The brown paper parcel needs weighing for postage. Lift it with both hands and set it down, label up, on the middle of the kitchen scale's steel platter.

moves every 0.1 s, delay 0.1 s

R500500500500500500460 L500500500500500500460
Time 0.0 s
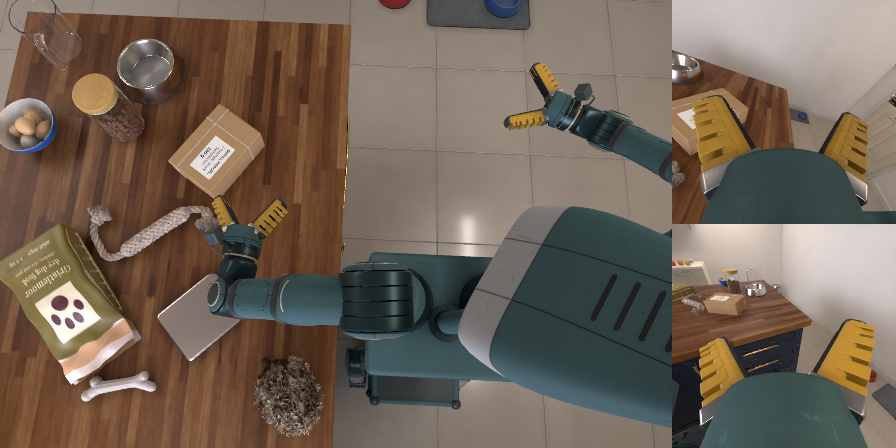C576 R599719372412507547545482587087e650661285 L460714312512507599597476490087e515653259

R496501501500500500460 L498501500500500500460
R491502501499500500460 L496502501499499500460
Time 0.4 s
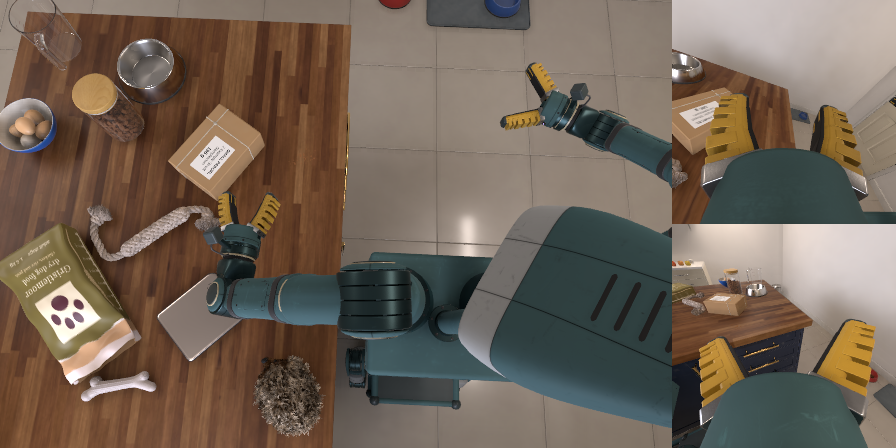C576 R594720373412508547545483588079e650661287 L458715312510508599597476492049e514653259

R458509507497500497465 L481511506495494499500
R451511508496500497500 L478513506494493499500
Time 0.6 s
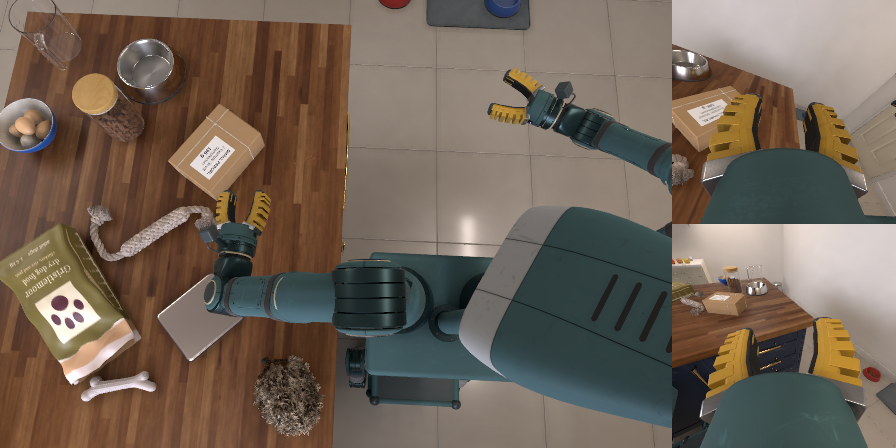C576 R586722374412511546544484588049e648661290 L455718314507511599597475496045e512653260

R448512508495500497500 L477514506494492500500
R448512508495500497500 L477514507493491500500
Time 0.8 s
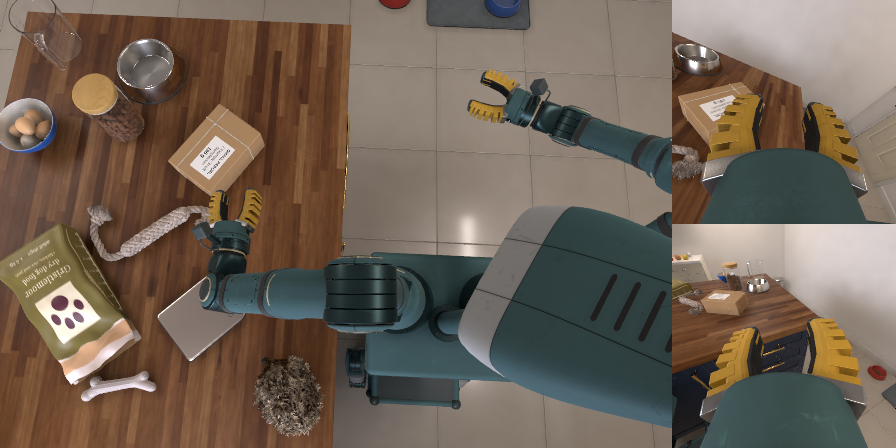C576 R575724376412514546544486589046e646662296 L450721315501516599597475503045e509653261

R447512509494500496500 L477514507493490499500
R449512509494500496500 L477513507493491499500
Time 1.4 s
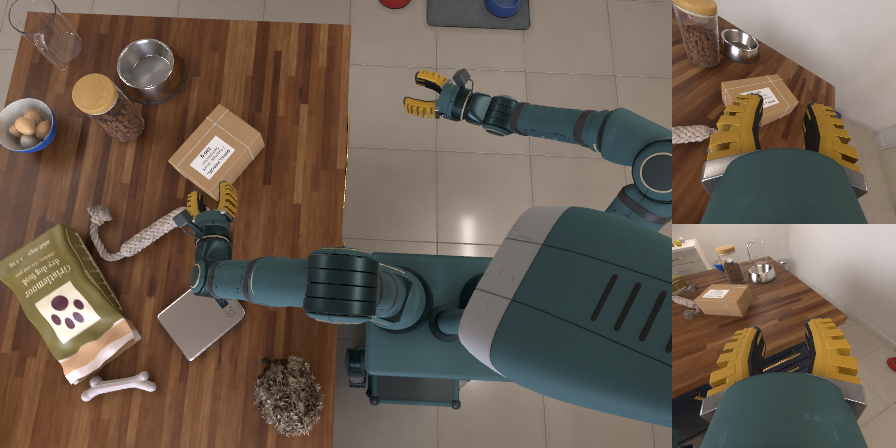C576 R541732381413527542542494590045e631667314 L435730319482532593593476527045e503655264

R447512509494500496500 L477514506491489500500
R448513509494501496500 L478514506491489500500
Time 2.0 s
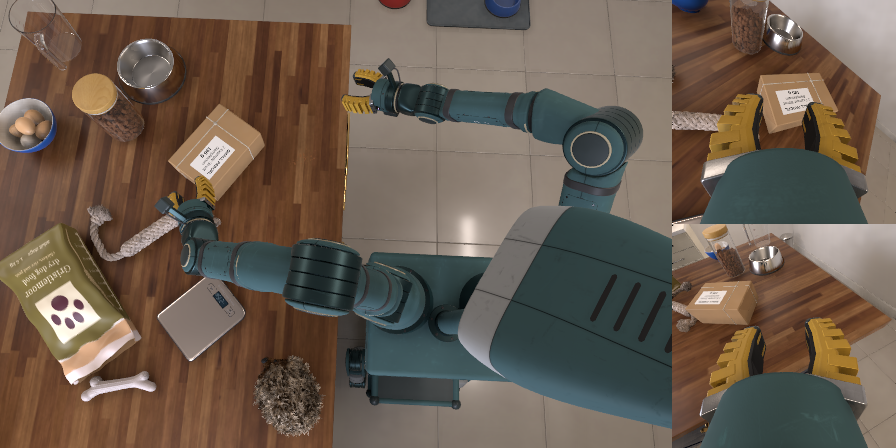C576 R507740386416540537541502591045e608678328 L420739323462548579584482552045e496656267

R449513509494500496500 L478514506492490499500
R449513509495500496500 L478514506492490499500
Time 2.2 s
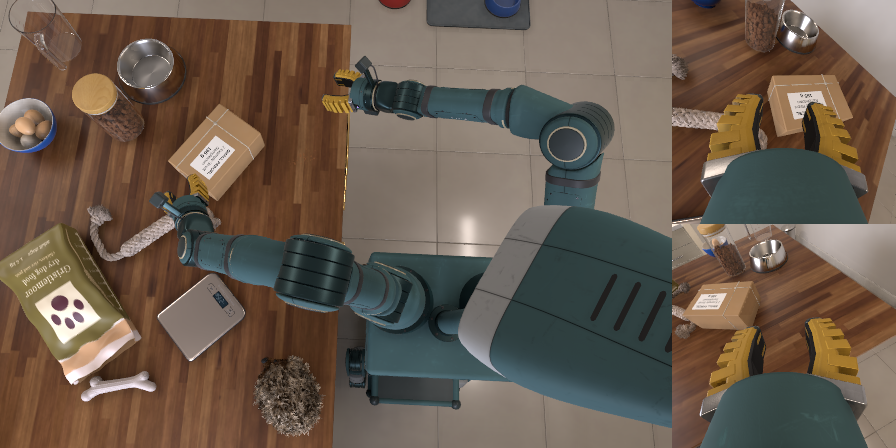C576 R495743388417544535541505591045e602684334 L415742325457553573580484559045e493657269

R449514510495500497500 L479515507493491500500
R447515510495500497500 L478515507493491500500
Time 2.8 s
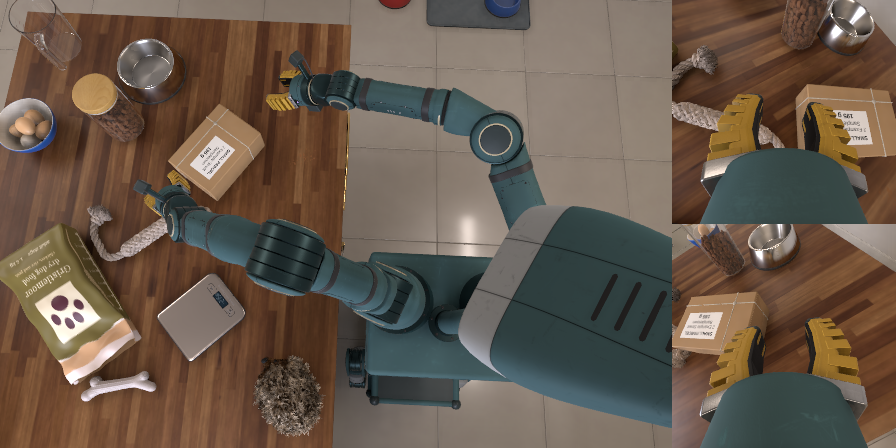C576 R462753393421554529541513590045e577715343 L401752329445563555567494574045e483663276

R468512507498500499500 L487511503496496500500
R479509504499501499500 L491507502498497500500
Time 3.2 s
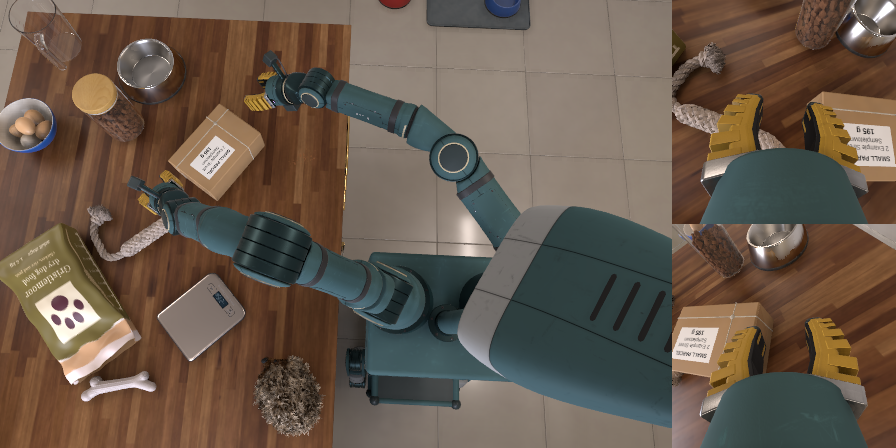C576 R452757395422556528542514590045e563727338 L397756330443566549563497578045e479665278

L500500500
hold
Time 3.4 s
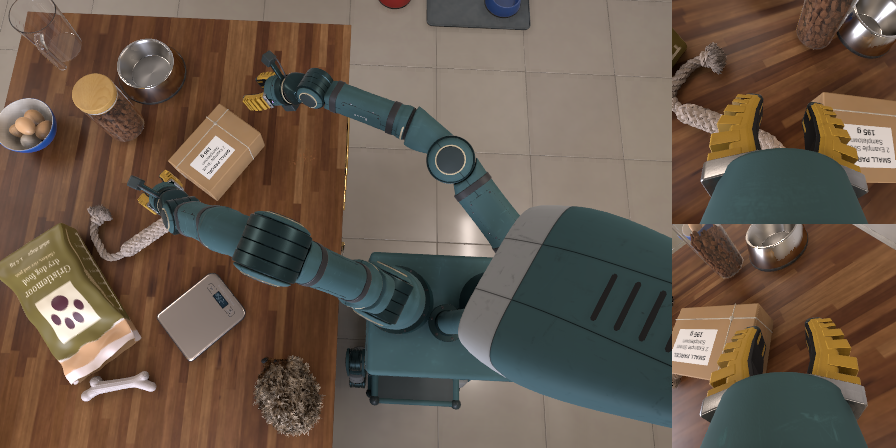C576 R452757395422556528542514590045e563727338 L397756330443566549563497578045e479665278

hold
R500504500 L500504500
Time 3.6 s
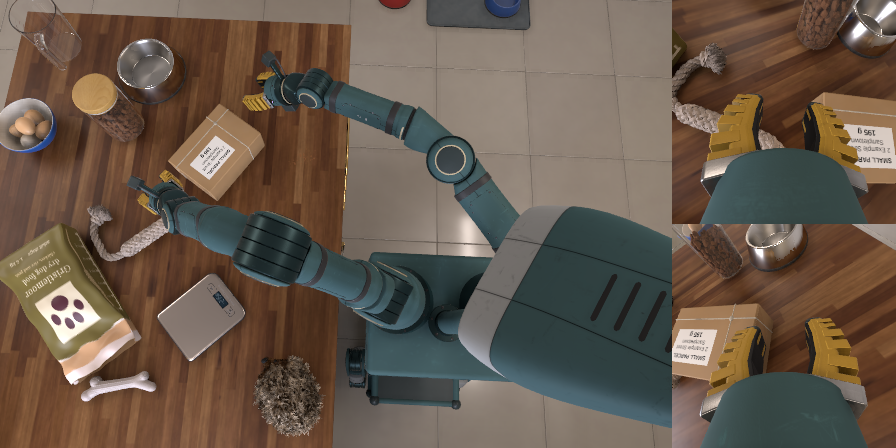C576 R452757395422556528542514590045e563727338 L397756330443566549563497578045e479665278

R500510500 L501511500
R499523499 L502524502
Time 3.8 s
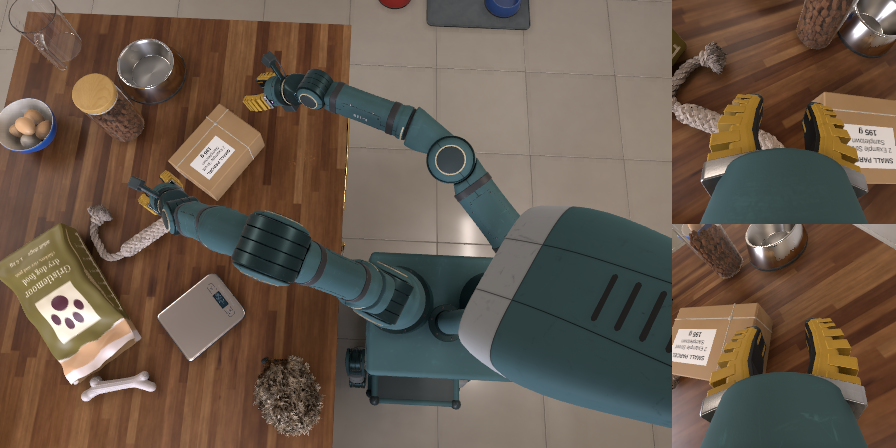C576 R452759395422556528542514590045e563728338 L397758330443565549563497578045e478666279

R498537497 L504536505
R495539493 L506537508
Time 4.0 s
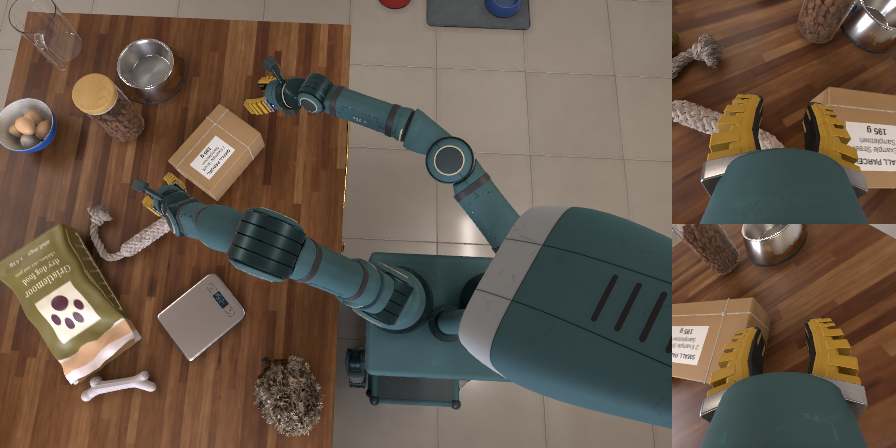C576 R452767394422556528542514590045e563731339 L398765331443566549563497578045e474669282

R492528489 L508528511
R492516487 L510516511
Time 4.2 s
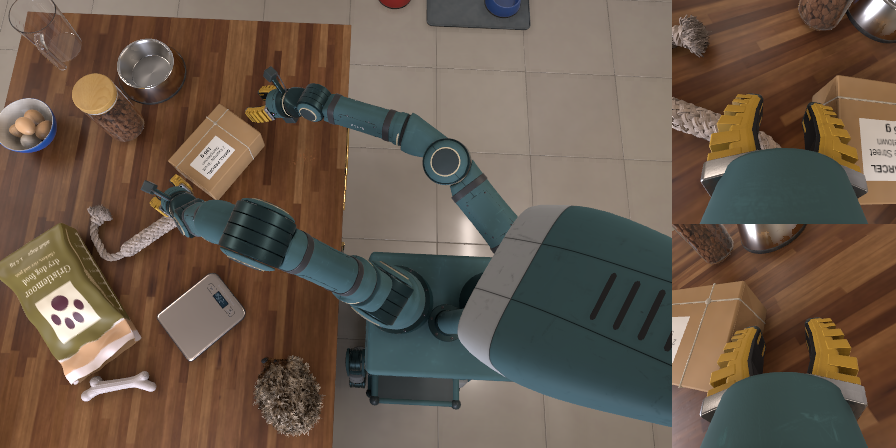C576 R450773392422556528542514590045e562734339 L399772333443566549563497578045e472671286

R494506489 L508506509
R496499494 L505499506
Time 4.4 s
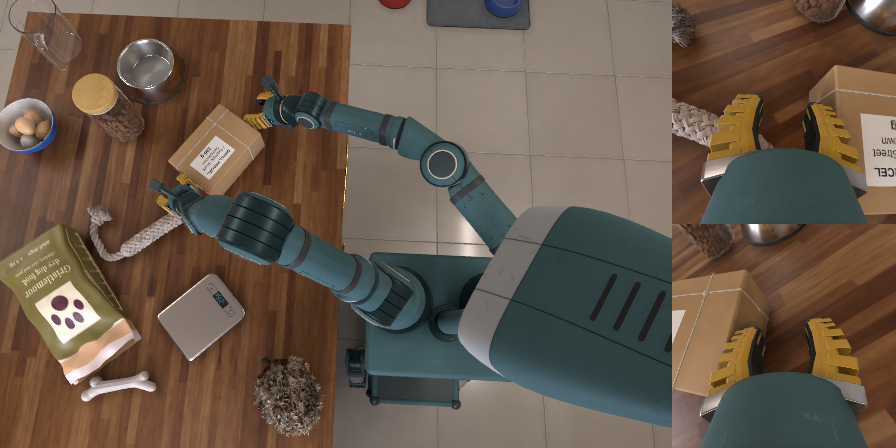C576 R449775390422556528542514590045e561734338 L401773335442565549563497578044e471672288

R497494496 L503495504
R497487497 L502487503
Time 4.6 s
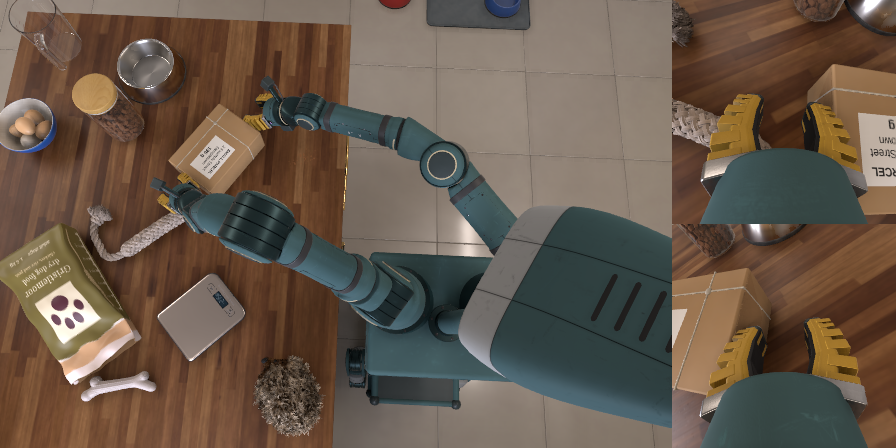C576 R449774390422556529542514590043e561733338 L401773335442566549563497578044e472671288

R498478497 L502478503
R498473497 L502473502
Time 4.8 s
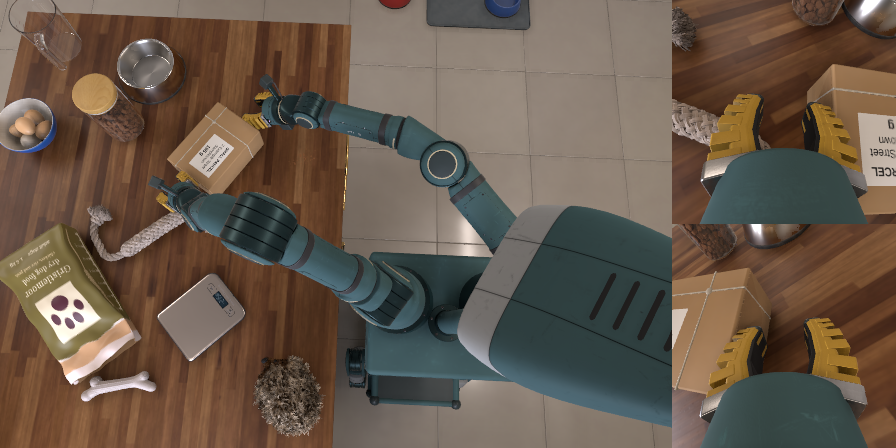C576 R449770390422556529542513590043e561731338 L401769335442566549563497578044e474669286

R498472497 L501473502
R498477497 L501478502
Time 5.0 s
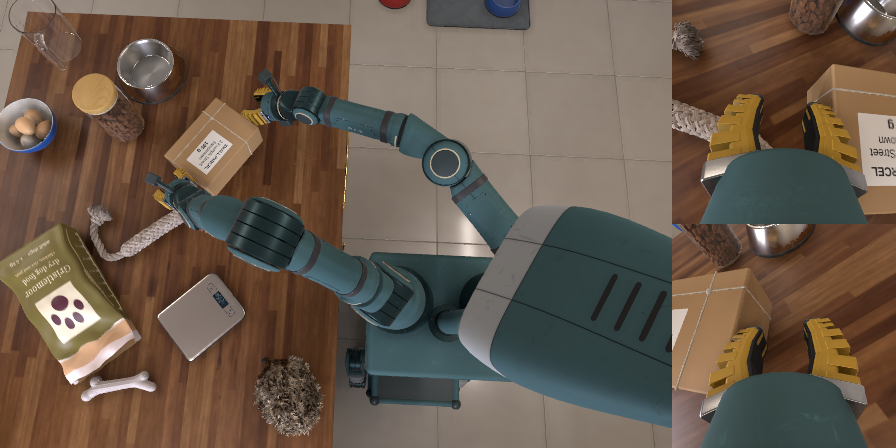C576 R449764390422556529542513590043e562728337 L401763335443566549563497578044e477667283

R498483498 L501484502
R498491498 L501490502
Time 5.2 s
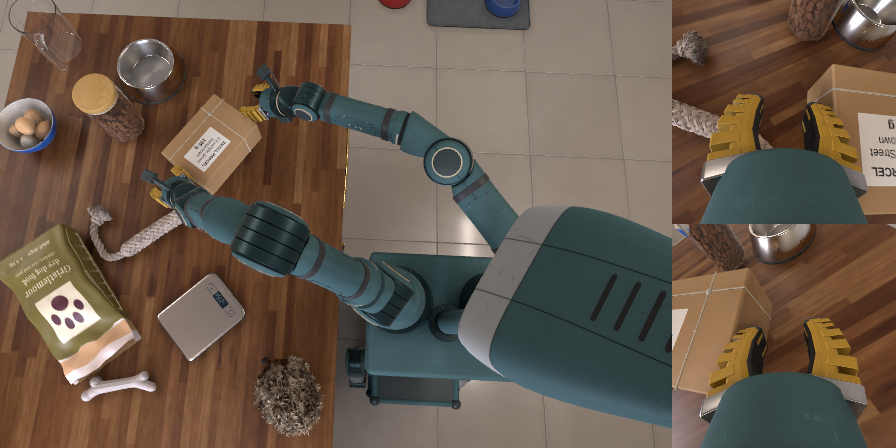C576 R449761390422556529542513590043e562727337 L401760335443566549563497578044e479666281

hold
hold
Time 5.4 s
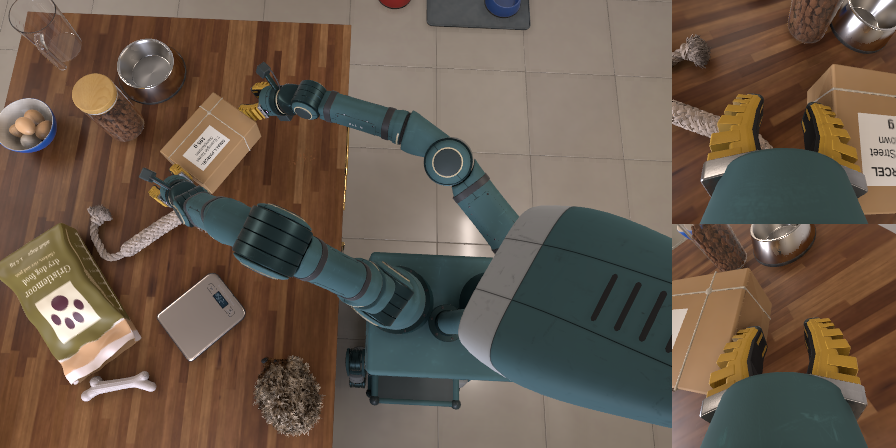C576 R449760390422556529542513590044e562726337 L401759335443566549563497578044e479665281

R498498497
hold
R498498495 L502499499
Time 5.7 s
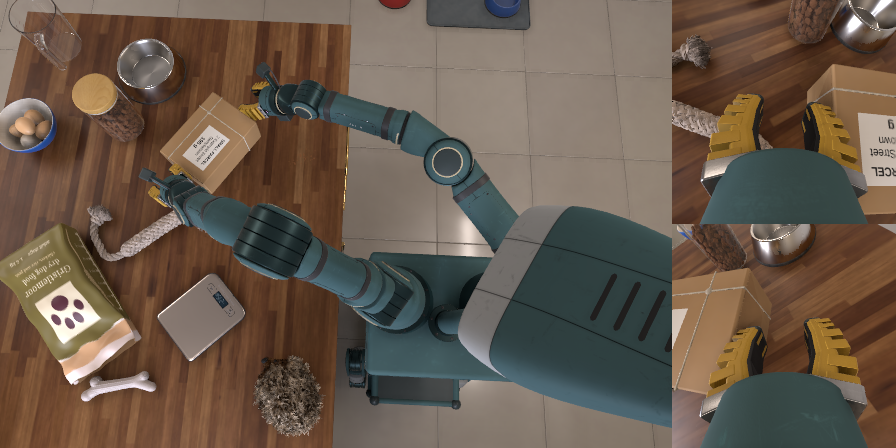C576 R449760390422556529543513590043e562726337 L401759335443566549563497578044e479665281

R497499491499499500500 L502499495
R495499484499498500500 L502499486501499500500
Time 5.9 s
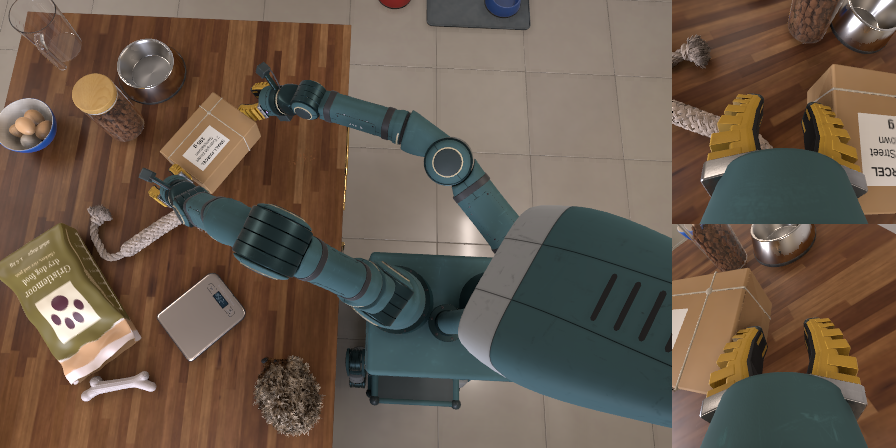C576 R449760389422556528542513590043e562726337 L401759334443566549563497578044e479665280

R493499476499497500500 L502499476500497500500
R492498467500495500500 L502499465500496500500
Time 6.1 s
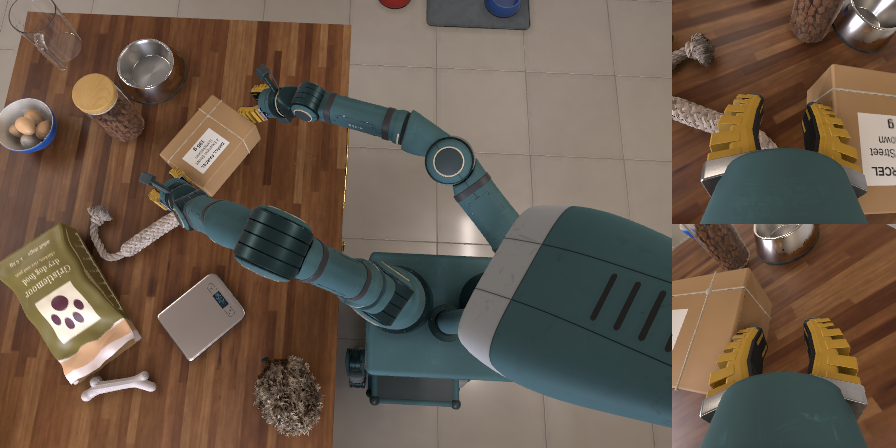C576 R448760386422556527541514590043e563724337 L401759330442566548561497579044e480664279

R490498460500494501500 L503499457500495500500
R488499455500493501500 L504499450500494500500
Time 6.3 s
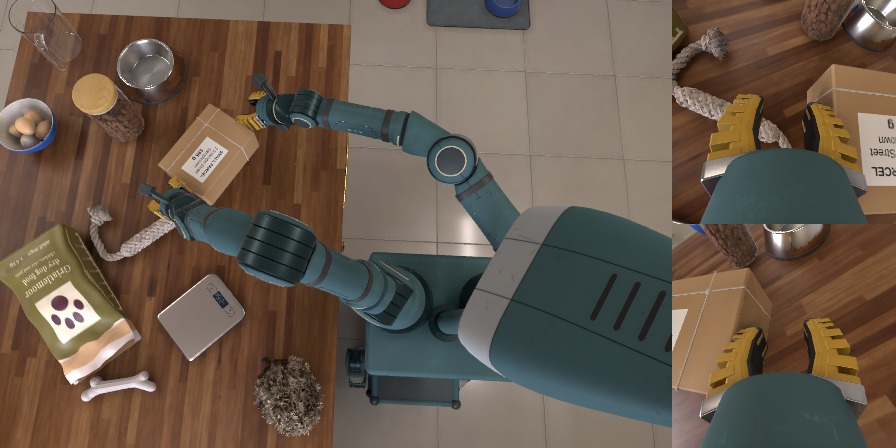C576 R447760379421556524538514592043e563720336 L402759322440566546559497581044e482663276

R487499454500492500500e495484491 L505499448500493500500
R487499454500492500500 L506500448500492500500
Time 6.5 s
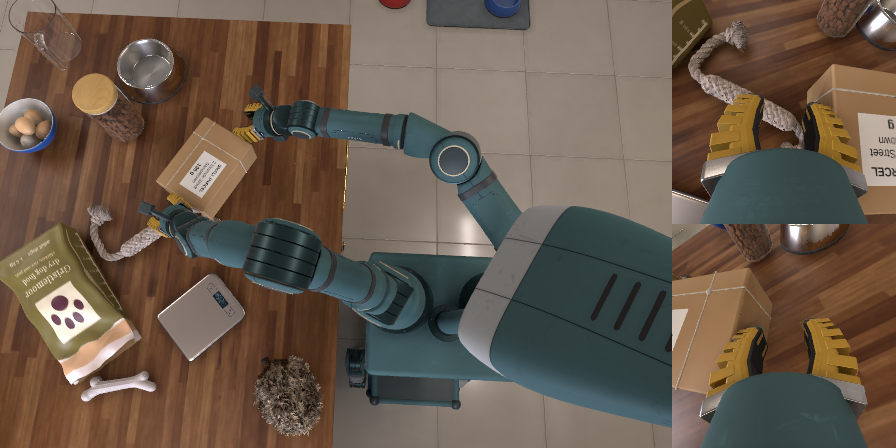C576 R444760370420556520533514593043e563717335 L402759311438566543555497584044e485661273

R486498454499491500500 L506500448500492500500
R485498454499491500500 L506499448500492500500
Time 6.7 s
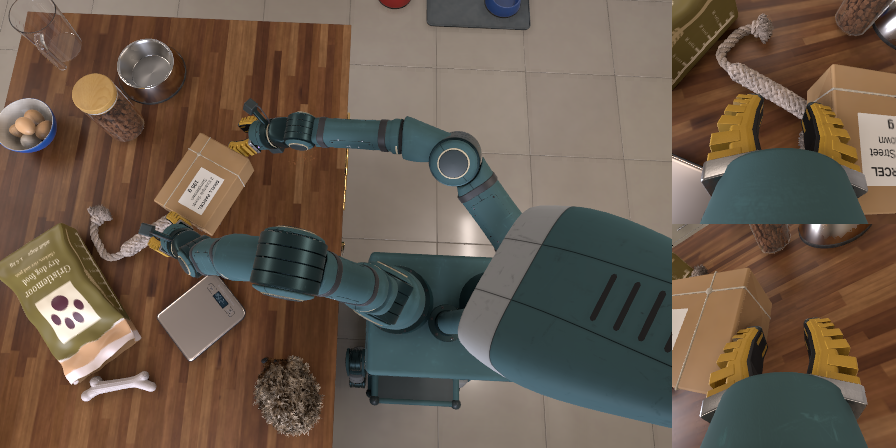C576 R442760361419556516528513595043e562715333 L404759299435565539549497587044e487660270

R485499455500491500500 L507499449500491499500
R485499454500490501500 L507500448500491499500
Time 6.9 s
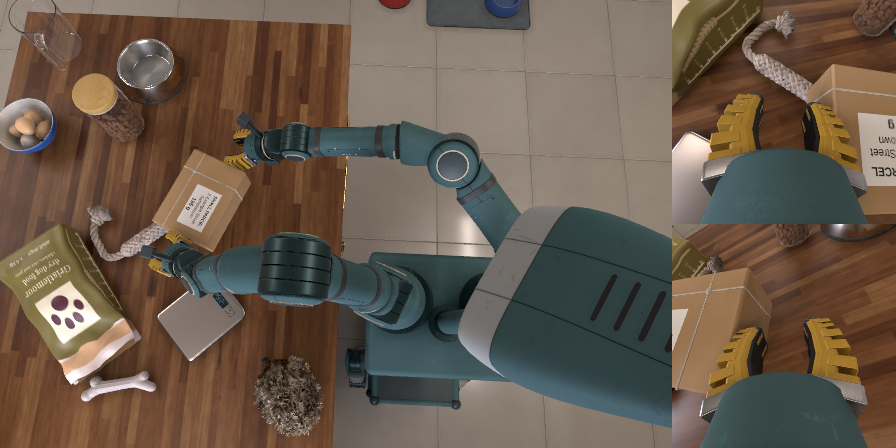C576 R439760352418556510522514597043e560714331 L405759288433565535544497590044e489659268

R485498453500490501500 L507500448500491500500
R484499453499490500500 L508500449500491500500
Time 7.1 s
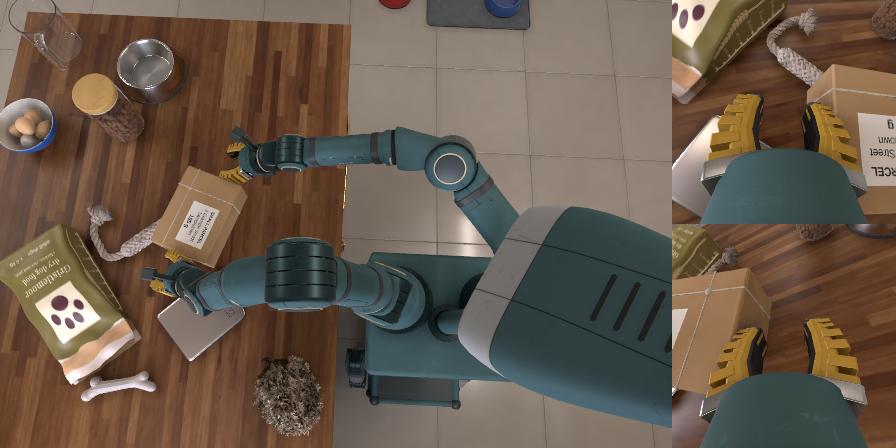C576 R436760343417556505515514598043e558714330 L406759277431566530538497593044e490659267

R484499451499490500500 L508499448500491500500
R484499450500490500500 L508500448500491500500
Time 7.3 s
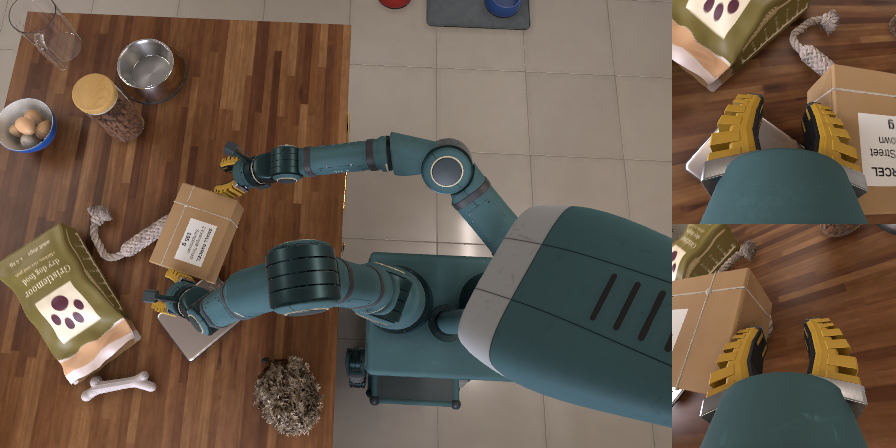C576 R433760333417556499508514599043e556716328 L408759265429565525531497595044e491658266

R485498450500491501500 L507500449500491500500
R485500449499491501500e484501484 L507500449500491499500
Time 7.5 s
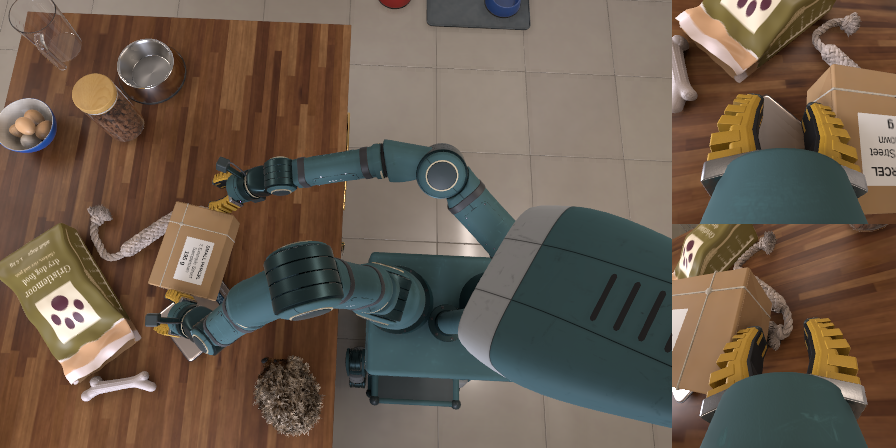C576 R430760324418556494501513599043e553716326 L410759254427565521525497597044e490659266

R485500447499491500500 L506501447500492499500
R485502446500491500500 L506504447500493499500
